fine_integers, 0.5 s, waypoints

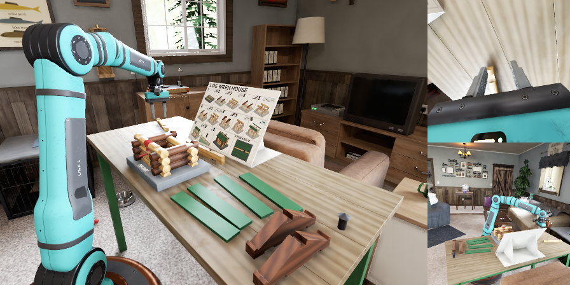R 588 451 107, 0 0 -100, -98 20 0, 46. Camera 77 -614 405, 59 72 -37, 77 -64 -2
58783,45070,10706,19870,-24260,19,4615

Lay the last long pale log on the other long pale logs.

66348,58432,5173,19035,-25018,-32,4615
